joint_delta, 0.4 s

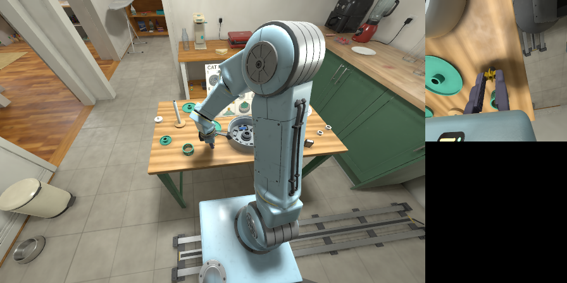R joints -6 22 23 128 -39 47 -45, 403 128 942, -2 -18 -98, -99 14 0, 18. Torso joints 512. Base. Camera 14 176 1491, 60 -7 -80, -12 -99 0

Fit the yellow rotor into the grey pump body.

R626464468449538577361482
